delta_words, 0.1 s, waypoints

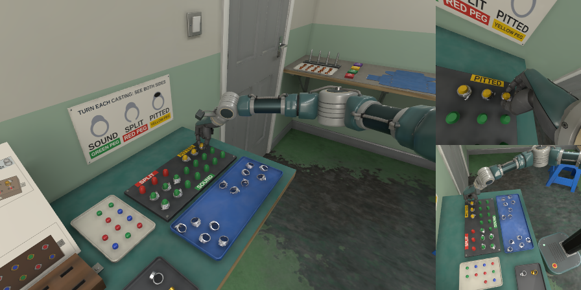R -56 520 794, -12 99 -10, -60 1 80, 9, tips 15 30 124, 15 66 125, 7 43 71, -10 41 63, -21 40 57. Base. Camera 550, 1 55 84, 100 -1 0

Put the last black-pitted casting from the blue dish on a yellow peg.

R up 1 tipaway 0 close 3t500502500i500498500m500500501r500500500l500500500 B500500500
